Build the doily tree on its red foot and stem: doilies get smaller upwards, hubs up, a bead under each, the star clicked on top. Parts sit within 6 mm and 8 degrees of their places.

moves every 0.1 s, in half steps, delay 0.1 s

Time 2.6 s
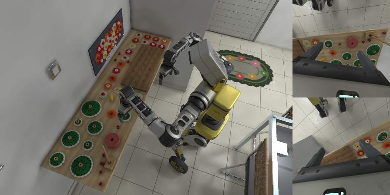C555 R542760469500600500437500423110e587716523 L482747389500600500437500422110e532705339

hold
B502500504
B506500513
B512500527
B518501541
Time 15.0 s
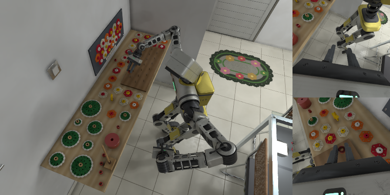C555 R472790510458571443419500559022e563737569 L534770351507571570599500489037e595708321

B500500575
R498500499 L502500501 B500500579
B500500582
B500500583
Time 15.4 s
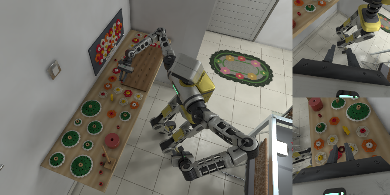C555 R459790483472571435408500540022e535737563 L556770343491571570599501512037e621708327

B500500583
B500500582
B500500581
B500500578
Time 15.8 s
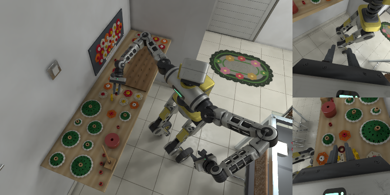C555 R453791452489571430401500516022e507737548 L580770340474571566593501536037e648708341

B500500574
B500500569
B500500563
B500500557
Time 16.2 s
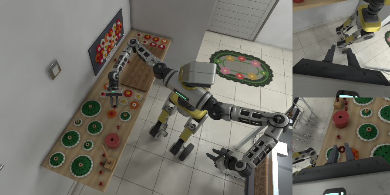C555 R453791425504571429400500494022e485737529 L602770343461571559583501555037e669708358

B500500550
R501500503 B500500542
B500500533
R499500502 L498500499 B500500524
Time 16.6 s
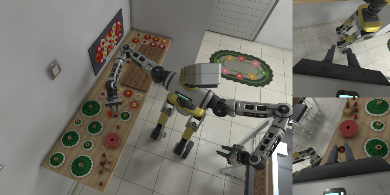C555 R457790407514571431402500480022e473737514 L616770347453571553575501566037e680708373

B500500515
R499500502 B501500507
B507500501
B520500499
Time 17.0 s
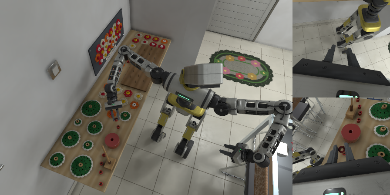C555 R458790403516571431403500476022e469737508 L619770348451571551572501569037e684708378

B534500500
R497502496 B547500501
B556500500
B561500500
